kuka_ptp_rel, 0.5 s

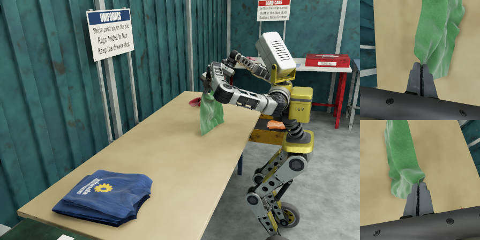R joints 96 51 -61 110 91 -87 -24, 468 -150 1110, 46 36 -81, 89 -17 43, 2. L joints 114 38 -87 103 96 -73 -41, 488 63 1102, 43 -35 -83, -82 23 -53, 2. Torso joints 348. Base. Camera -102 1711 1620, 40 -84 -37, -91 -41 -5

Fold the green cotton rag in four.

R: PTP_REL {A1 4.36, A2 -5.60, A3 1.31, A4 -6.26, A5 -2.79, A6 -0.64, A7 -11.53}
R: GRIP(1.1)
L: PTP_REL {A1 3.43, A2 4.46, A3 3.40, A4 0.50, A5 -0.61, A6 -1.26, A7 8.63}
L: GRIP(1.9)
